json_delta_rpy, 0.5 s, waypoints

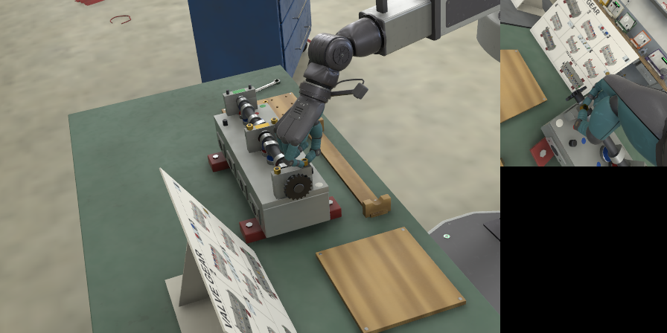R 709 183 144, -1 0 -100, 91 41 -1, 0, tips 18 36 104, 19 59 104, 7 32 77, -8 29 70, -16 30 60. Base. Camera 1052 1185 850, -19 -81 -55, -95 30 -12

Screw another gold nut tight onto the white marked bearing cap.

{"arm": {"position": {"x": -2.0, "y": 1.2, "z": 0.5}, "rotation": {"roll": 0.1, "pitch": -0.8, "yaw": -61.3}, "thumb": {"thumb_x": 0.6, "thumb_y": 5.0, "thumb_z": -2.8}, "index": {"index_x": 1.1, "index_y": -6.6, "index_z": -3.5}, "middle": {"middle_x": 0.0, "middle_y": -0.9, "middle_z": -5.3}, "ring": {"ring_x": 0.1, "ring_y": -1.0, "ring_z": -4.9}, "little": {"little_x": -0.1, "little_y": 0.1, "little_z": -2.4}}, "base": {"forward": 0.1, "left": 0.0, "turn_left": 0.0}}
